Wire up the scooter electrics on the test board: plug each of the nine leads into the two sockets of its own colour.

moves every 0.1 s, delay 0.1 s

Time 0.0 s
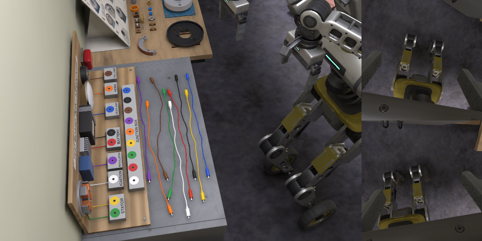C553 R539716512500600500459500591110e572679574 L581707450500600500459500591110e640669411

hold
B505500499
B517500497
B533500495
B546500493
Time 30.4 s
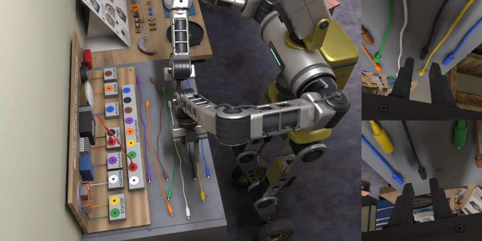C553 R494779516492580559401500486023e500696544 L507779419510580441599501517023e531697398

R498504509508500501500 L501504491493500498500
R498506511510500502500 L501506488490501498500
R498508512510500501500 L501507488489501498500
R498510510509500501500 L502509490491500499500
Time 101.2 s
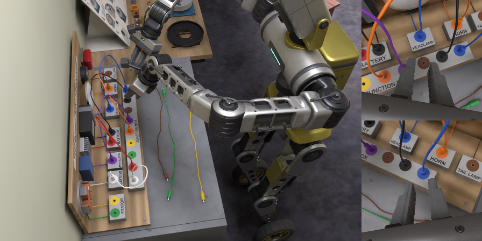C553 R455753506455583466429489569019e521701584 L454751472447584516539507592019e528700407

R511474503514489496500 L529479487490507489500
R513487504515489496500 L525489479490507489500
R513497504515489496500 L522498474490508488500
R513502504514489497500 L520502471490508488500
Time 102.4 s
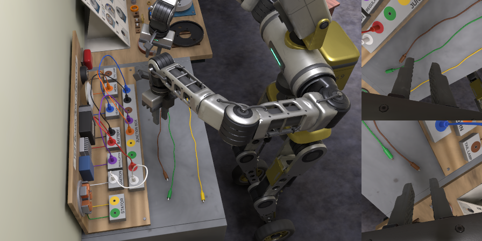C553 R471749512477597512403476509023e514688572 L481749439495599484573515567023e534691395

R499524502514488497500 L500524476490507490500
R499524502515489496500 L500525476490507490500
R499525502515489496500 L499525476490507489500
R499525501514488497500e488504476 L499525476490507489500
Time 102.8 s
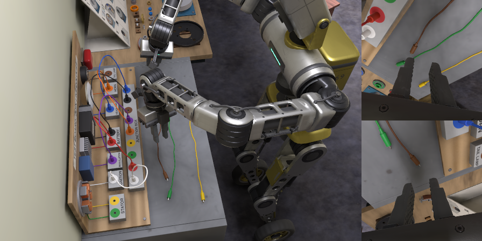C553 R471760513479593530403482487023e508689563 L482760428508595469582511556023e531697397

R499525502514488497500e489505476 L500526480490508490500
R500526501514489496500e489508475 L501526484490508490500
R501527501514489497500 L501526489490507490500
R501526501513490497500 L501525494491506491500
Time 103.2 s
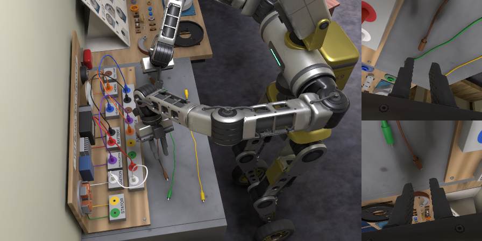C553 R470772513477586546406492467023e503692552 L482772419519587454589504545023e528704403

R501519500509493498500 L501519497494505494500e497512516
R501512500505495499500 L501512498496504496500
R501505500503497499500 L501505499
R500502500
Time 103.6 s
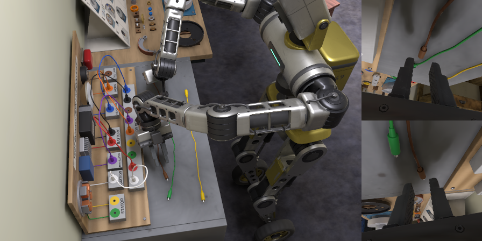C553 R471779514474580554410500457023e500697544 L482779418523580445592500539023e526711411

L500500500
hold
L500500500499500500500
R498501504503500502500e499505500 L501502496496500499500
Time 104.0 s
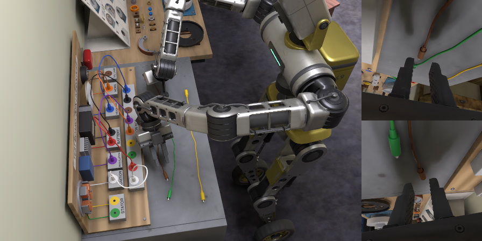C553 R471779514474580554410500456023e500697543 L482779418523580445592500539023e526711411

R496503508507500504500e498511500 L503504492493500497500
R495506511509499505500 L504506490491500496500
R495508511510499505500 L505508489490501496500
R496510509508499504500 L504509491492501497500
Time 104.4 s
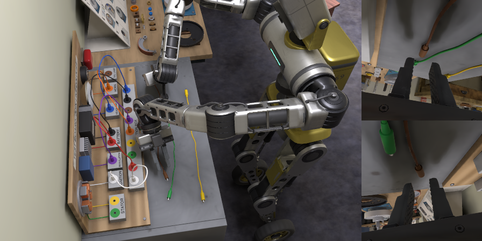C553 R469781517469572562410500456023e499701542 L484781414526572436592500538023e526713414

R497511506505499502500 L502510494494500498500
R499511503 L501512497
R500512502501500500500 L501512499
R500509500 L500509500
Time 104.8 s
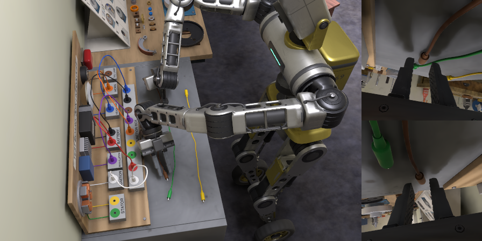C553 R468786520467567566411500455023e498704539 L485786412528567431592500538023e526719417

R500506499 L500506501
hold
L500501500
R500501500500500500477 L500501500500500500477
hold
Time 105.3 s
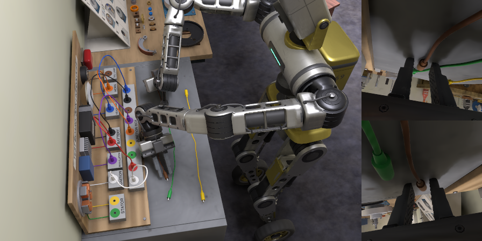C553 R468788520467567567411500455023e498706538 L485788412528567431593500538023e526721418

hold
hold
R500500500499500500500
R500496501498501500500 L500497499502499501500
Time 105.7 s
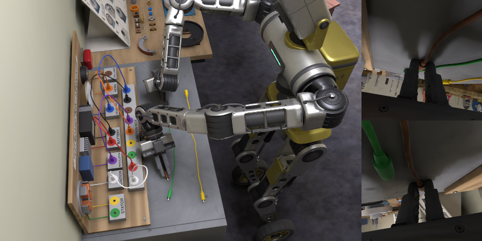C553 R468788520466567567411500455010e498706538 L485788412528567431592500538010e526721418

R501491501496503501500 L501491499503498503500
R503484502492506502500 L503484500506497506500
R505479503488508503500 L505480502508496508500
R505479503486509503500e505491517 L505479505509494509500e505473473
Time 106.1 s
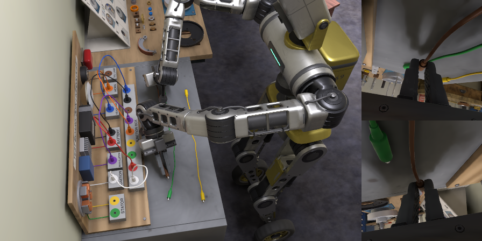C553 R469782520470574560408492463010e500702546 L486782412525574438591505542010e527713408

R505482503486509503500e510486529 L504481508510494510500
R504483505485510504500 L503483511511494510500
R503485507485510504500 L502485515511494510500
R500487510485510503500 L499486518510493511500
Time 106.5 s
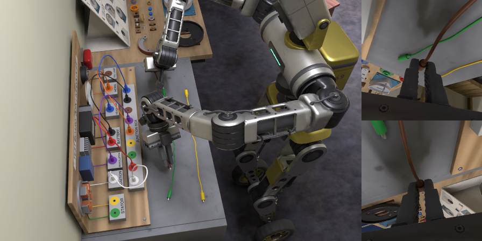C553 R471775522473583549404482478009e503698556 L487775416518585451586510550010e529705400

R498489512485510503500 L497488521510493511500
R498489513485510504500 L496489523511494510500
R498489514485510504500 L496490524511494510500e504492493
R498490514485510503500 L496490524511494511500e504492493
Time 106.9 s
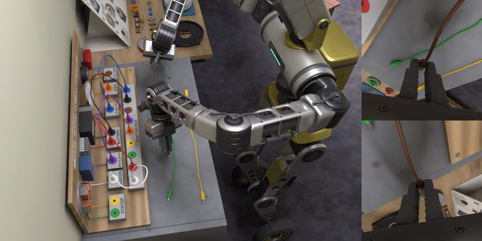C553 R470769527474591532404474498009e511697571 L486770426508594467578515561010e531701395

R497490514485510503500 L496490523510494511500e504494493
R496490513485510503500 L495490523510494510500e503495495
R495490513485510503500 L493490524511494510500
R494491513485511502500 L491491525511494509500
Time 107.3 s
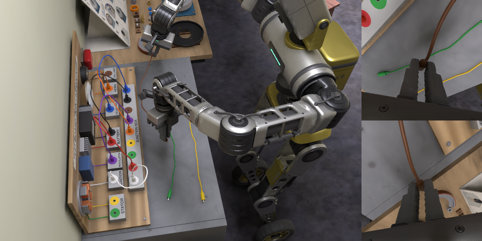C553 R469765533474596514406471519009e521699584 L484765437494598482569517570010e533698392

R492492512485511501500 L490493525511493508500
R491493512486511501500 L489493526511493507500
R491493512486511500500 L488493525511493507500
R491493511485512500500 L488493525512493508500
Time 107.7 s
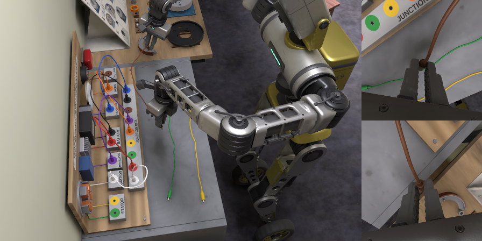C553 R465761539473596494413478544009e532703593 L479761449482598499558512581010e533699393

R491493511485512500500 L489493526512493508500
R490493511485512500500 L488494527511493507500e498501505
R489495510486511500500 L486494529511493507500e496502509
R487497506487511500500 L484496530510493507500e495504512
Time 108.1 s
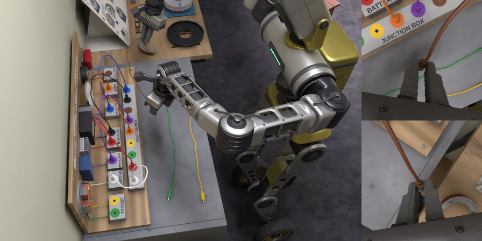C553 R461758544471594479421489561009e536705595 L474759460471595512549504587010e532700394

R484499501487512499500 L483500530510493506500e494506515
R476503492489511499500 L479504526509493505500
R469507483491509499500 L475507522508494504500
R465510477492507501500e472493481 L474510516506495505500
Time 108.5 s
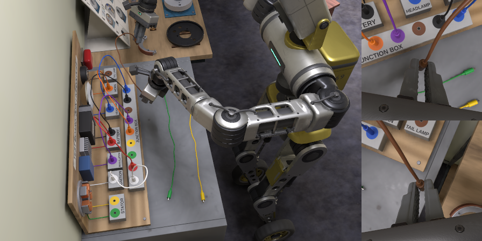C553 R452759542468589468433502574009e535706595 L465759472462590521539495592010e529703401

R465511475494506503500 L476512511504496506500
R467511476495505505500 L480513505503498507500
R470513477496503506500 L483513501502498508500
R472514479497502507500 L485514499501498508500
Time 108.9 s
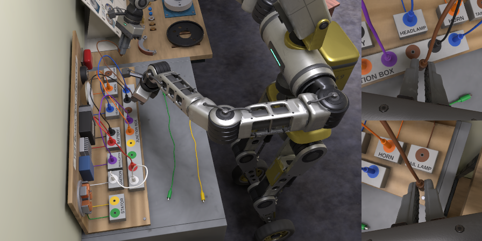C553 R437764531461584463439507579009e523704586 L455764476453585524535493593010e527709407

R474515481497501508500 L487515499500499508500
R480517485498501509500 L489517500499500509500
R487518490499501509500 L492517501499500509500
R493514494499500507500 L497513501500500507500e499505502
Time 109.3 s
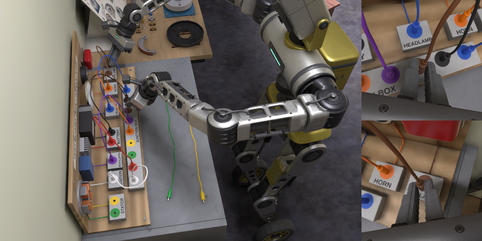C553 R427771524451578460440503580009e515708579 L450771476442578523535498594010e527713408

R496509497499500504500 L499508501500500504500
R498504499500500502500 L499504500500500502500
L500502500
hold
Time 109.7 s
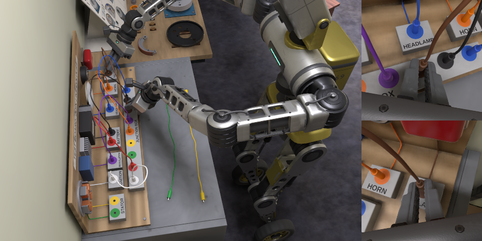C553 R425774523447574460440500580009e514710578 L449775476437574523535500594010e527715409

hold
R500502499 L500501499
R500505499 L499502499
R501507500 L500505499499500500500
R501509501500500499500 L501509500499500499500
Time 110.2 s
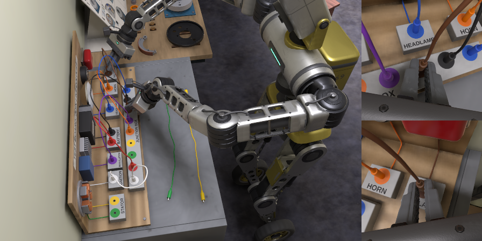C553 R425775522447574460440500580009e514711577 L449775476437574523534500594010e527716409

R502517501501500498500 L502517500499500497500
R504526501503500496500e493504492 L503526499499500495500
R505531501504500494500 L504530498498500494500
R505534501504499493500 L505534498
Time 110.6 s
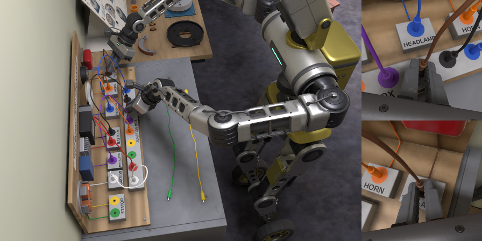C553 R425777522445573460440499580009e513711576 L449777476437574523535500594010e527717410

R506532502 L505531498497500493500
hold
R506532501504499492500
R505530501 L504529498
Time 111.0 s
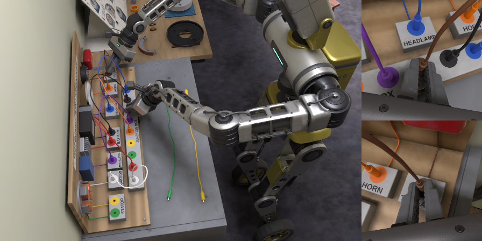C553 R425778522445573460440499580009e513712576 L449778476436573524535500594010e527718410

R504520501503499494500 L503519498498499494500
R502509501501499496500 L501508499499499497500
R501504500500499498500 L500503499499500498500
R501500500 L500500499
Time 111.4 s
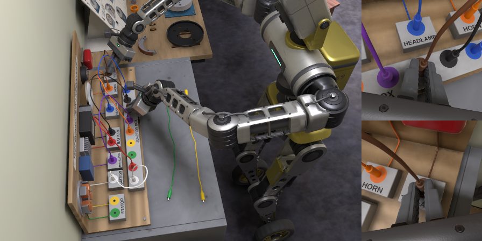C553 R425778522446574460440500580009e514712577 L449778476437574523534500594010e527718409

R501499500 L500499499
L500499499500499500500
hold
hold
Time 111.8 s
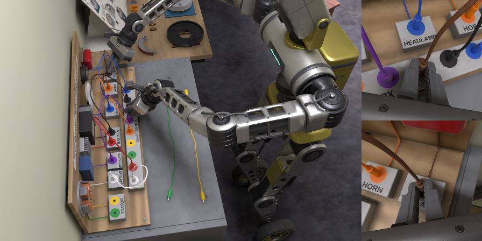C553 R425778522446574460440500580009e514712577 L449778476437574523534500594010e527718409

R501499500500500500510 L500499500500500500510
L500499500500500500509
hold
hold
R500500501 L500500500
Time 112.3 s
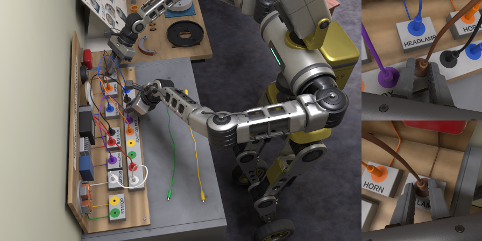C553 R425778522446574460440500580019e514711577 L449777476437574523534500594019e527718409

R502496502 L503496499
R506491504 L506491498e500491494
R512481509501499499500e511489513 L511484496499501500500e500484490
R519473514503498499500 L514478495497502499500
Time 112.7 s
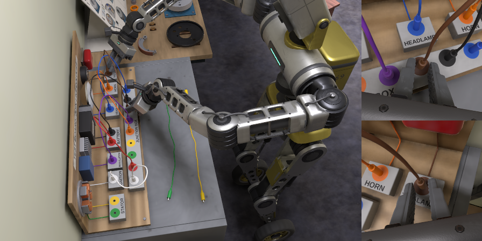C553 R427775524447574460440500580019e517709581 L451775475437574523535500594019e527714406

R525466516504497499500 L515473495496504498500
R529465517506496497500 L515470494494506496500
R531462512509494496500 L513465494491507495500
R532462507511492495500 L512460493489509494500
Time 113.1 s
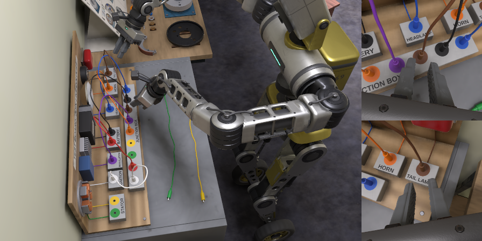C553 R437762530450578462436496577019e525705588 L457764473441578522540504592019e528707402

R532465502512491495500 L513460491488511493500
R532469497513491494503 L513463487488512493504e506472498
R528480491514490494500 L515475479487512493500
R523490485514490494500 L518488470487511492500
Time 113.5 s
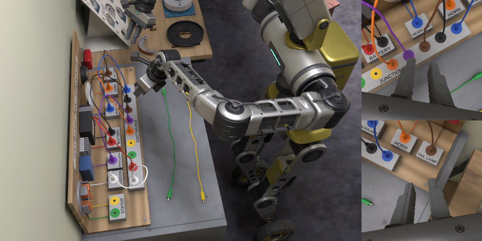C553 R453745531461588473426487566022e530700591 L463745468453587515557517580023e531692400

R519498481514490494500e486484486 L519498464487512492500
R518503480514491494500e484483483 L519502461487512493500
R518504480514491495500 L521504461487512493500
R518504480513490495500 L521504461486512493500
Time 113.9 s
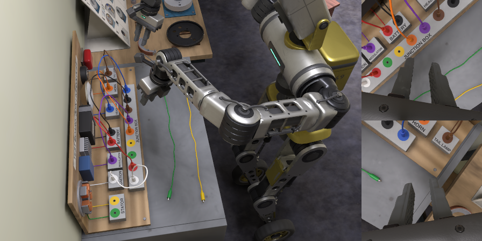C553 R460744524471595486417482552022e525694586 L471744454464593506571523567023e535690394

R518504480513491494500 L520504460486511493500
R518505480514491494500 L520505461487511492500e511494484
R516508481514490495500 L517509463487512492500e510494487
R514513482513491495500 L514513465487512493500
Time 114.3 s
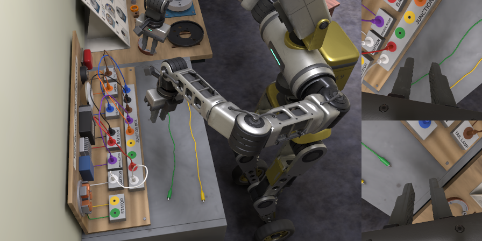C553 R469746516479598503409480536022e517689576 L480746437475596492584526548023e540688385

R512519483513491494500 L510518467487511493500
R511523484513491494500 L507523469486511492500
R510524485513491495500 L506525470486512492500
R509524485513491495500e484501464 L505524470487512493500
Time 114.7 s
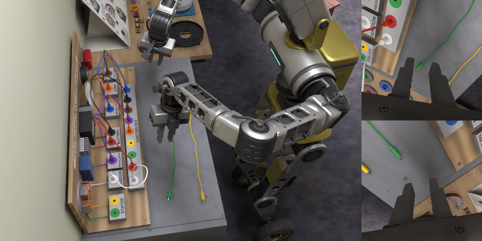C553 R474753508486597521403482518022e509687562 L485753422483596476594523526023e542689381

R510524485513490495500e485503462 L505524470487511493500
R510524485513490495500e487507462 L505524471487511493500
R509526487513491495500 L505525475487512493500
R507526490513491495500 L505526479487512493500
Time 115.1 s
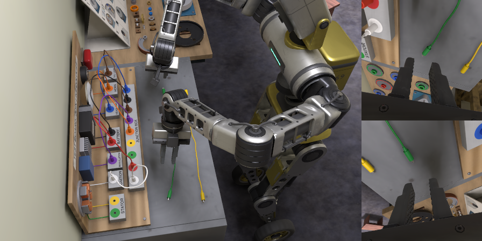C553 R479764501488592538401488500022e502689546 L488764408488591460599515505023e541693380

R505526493513491495500 L503527486487512493500
R504526496512492495500 L503526492488511494500e489509513
R503520498509494496500 L502519496491508496500
R501512499506496498500 L501512498495505497500
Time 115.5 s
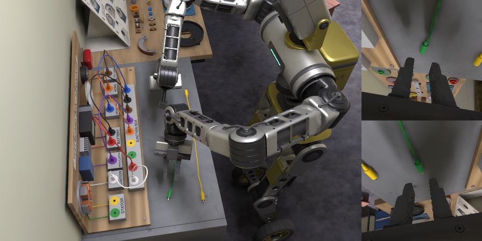C553 R481777498489582556401498484022e499698529 L490777401488582444598502483023e537698384

R500506499 L500506500
hold
L500500500500500500500
hold
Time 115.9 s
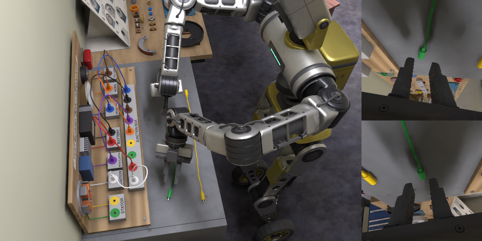C553 R482779498489580559402500482022e499699527 L490779401488580442598500480023e537699385

R500500501500500500500 L500500499499500500500
R500502505504500500500 L499502496496499501500
R499504509508500501500 L498504491492499502500
R498506511510501502500 L498506488490499502500
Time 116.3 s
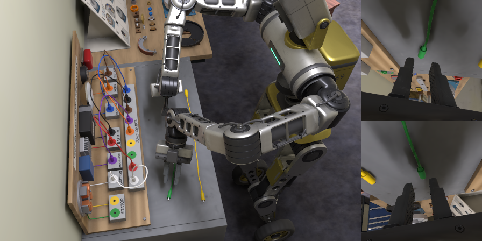C553 R482780499489578562402500482022e499699527 L489780400488578438598500481023e536699386

R497507512510501502500 L498507488490499502500
R498509511509501501500 L498509490491499502500
R499511507506501501500 L498511493494499501500e496514505
R499511503503500501500 L499512497497500500500e499515500
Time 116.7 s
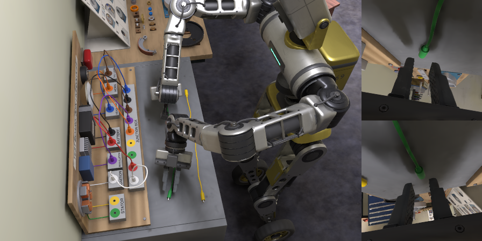C553 R481783504488568572401500483022e498703522 L489783395487568428598500482023e534703390

R500512501 L500512499e500512499
R500509500 L500509500e500510499
R500505500 L500505500e500504500
R500503500e500501499
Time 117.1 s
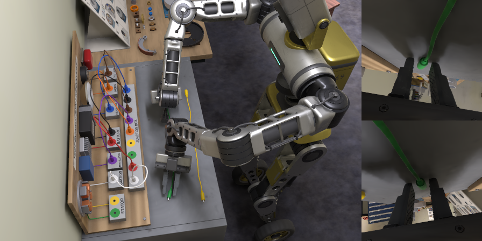C553 R480788504487567573401500483022e498707520 L488788394487567427598500482023e533709390

Re500499499 L500501500
hold
R500501500500500500477 L500501500500500500477
hold
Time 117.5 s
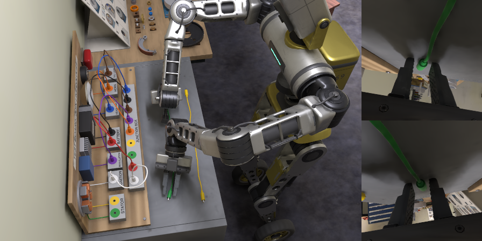C553 R480788504487567573401500483022e498707520 L488788394487567427598500482023e533708390

hold
hold
R499500500499500500500 L500500500
R499496500498501501500 L501496501502499501500
R500491500496502502500 L502491501504497502500
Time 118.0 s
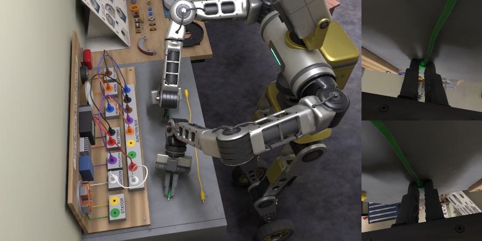C553 R481788504487567573401500483009e498707520 L488788394487567427598500482010e533708390

R501484498492504503500 L504484500507494504500
R500479496489506504500 L505479500510492506500
R500479494487508505500 L505479499512491507500
R500482492487508505500e503482519 L505481498513490507500
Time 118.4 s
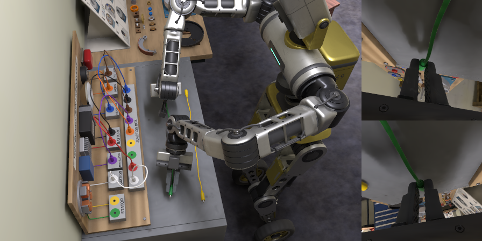C553 R480782504488574566401494489009e498701526 L490782395488573433599507490010e536704384

R499484489487508505500e503485515 L505483496514490508500
R498484485486508505500e503488514 L504485494514490508500
R497486481486508506500 L503487490514490508500
R497489477486508506500 L502489487514490507500
